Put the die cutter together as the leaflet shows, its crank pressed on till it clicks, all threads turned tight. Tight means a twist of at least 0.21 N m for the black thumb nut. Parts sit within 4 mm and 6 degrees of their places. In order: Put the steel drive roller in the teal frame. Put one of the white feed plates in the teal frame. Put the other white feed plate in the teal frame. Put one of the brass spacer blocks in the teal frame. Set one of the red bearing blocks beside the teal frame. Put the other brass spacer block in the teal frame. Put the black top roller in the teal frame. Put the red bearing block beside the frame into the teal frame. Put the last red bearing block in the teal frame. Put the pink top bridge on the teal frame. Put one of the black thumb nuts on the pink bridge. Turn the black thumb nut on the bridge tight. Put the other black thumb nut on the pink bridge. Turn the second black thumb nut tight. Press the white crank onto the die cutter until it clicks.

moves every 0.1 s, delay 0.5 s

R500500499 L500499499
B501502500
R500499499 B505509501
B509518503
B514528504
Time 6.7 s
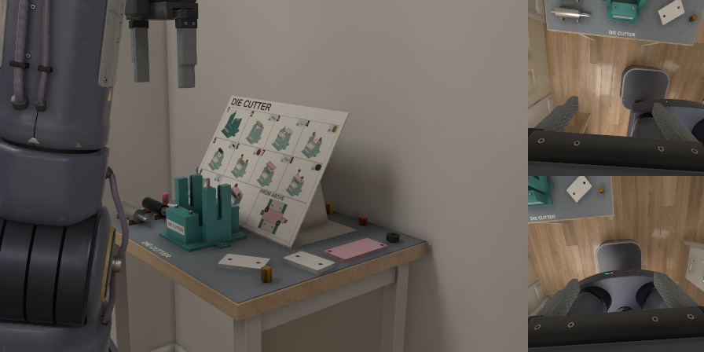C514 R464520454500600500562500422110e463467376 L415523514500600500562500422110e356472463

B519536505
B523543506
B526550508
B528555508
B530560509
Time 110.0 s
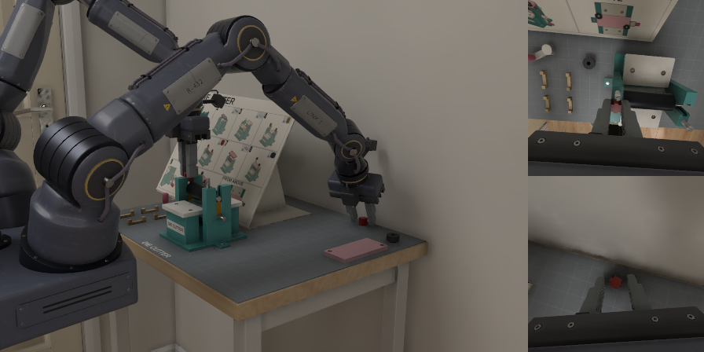C514 R556606574526587542585500447033e486508517 L458578563501600500561499421015e392476567

hold
hold
hold
hold
hold
R498490499 L498500500500500500513
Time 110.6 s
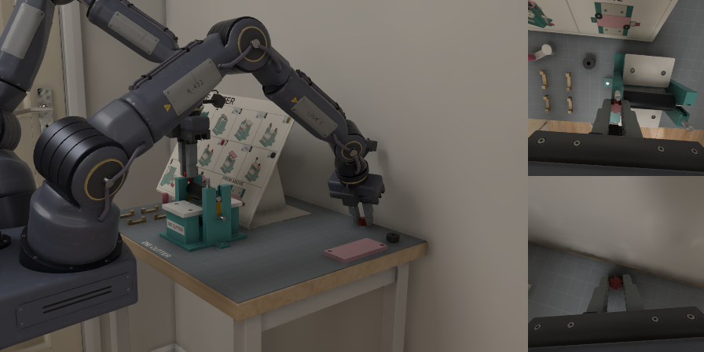C514 R556607575526587542585500447019e486508518 L458578563501600500561499421015e392476567

R496479498500502500500 L498499500
R486468492500507500500 L497491500
R475466484500514500500 L496480501
R463477476500520500500 L488468506
R457494472500523500500 L477463513500500500540
R464513476500520500500 L462470523500500500540
R478525485499513500500 L452483529500500500540
R490526493499506500500 L446496533500500501540
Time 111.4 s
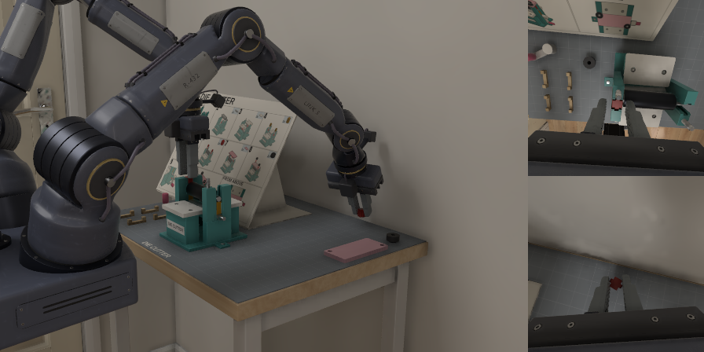C514 R554600573528587541582500443018e482502517 L458577563501600500561499421028e391475567

R495518497 L444502534500500501539
R499509498 L444505533
L448506530
L454508526
L464509520
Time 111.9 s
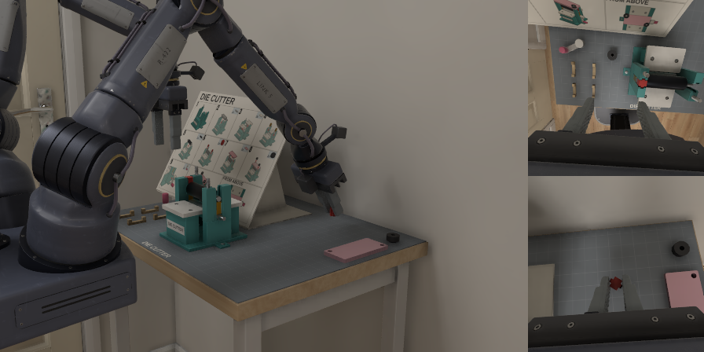C514 R537599562540587530560500420018e466491520 L444563572501600500561499421071e372470569

L476509513
L487509507
L495505503
hold
R499499499
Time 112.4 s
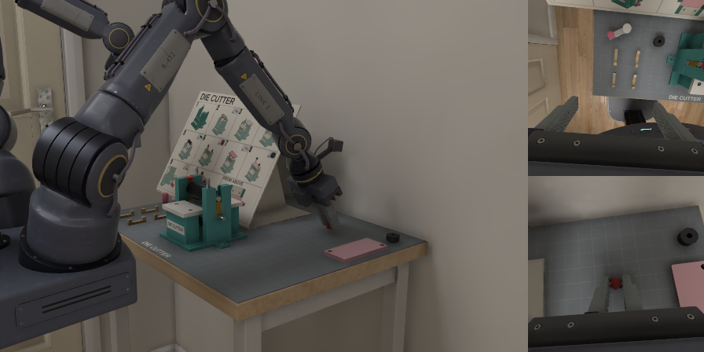C514 R536604562540587529559500419018e468493521 L417565588501600499561499421110e350470569

hold
hold
L500500499
R500500499
R500502499
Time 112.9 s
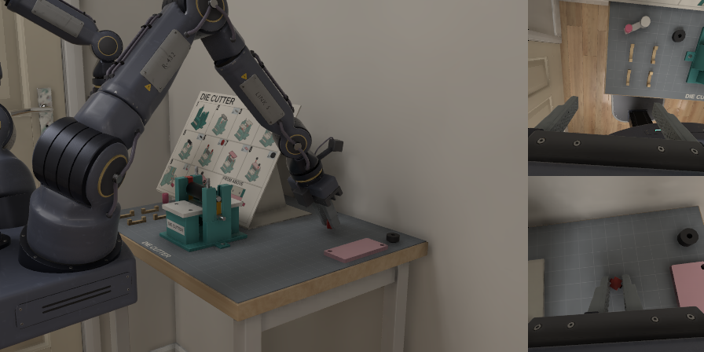C514 R536604562540587529559500419018e468493521 L410569593500600499561499421110e347470569

R500504499
R499505500
R499505500
R499504500
R500503499
R500499499
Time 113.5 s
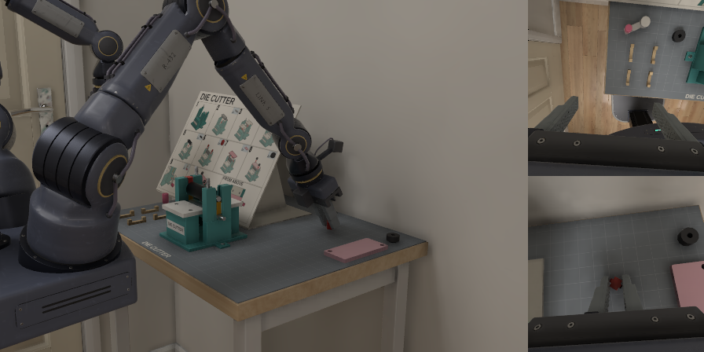C514 R536605562540587529559500419018e468493521 L411569593500600499561499421110e347470569

hold
hold
R499499499
hold
hold
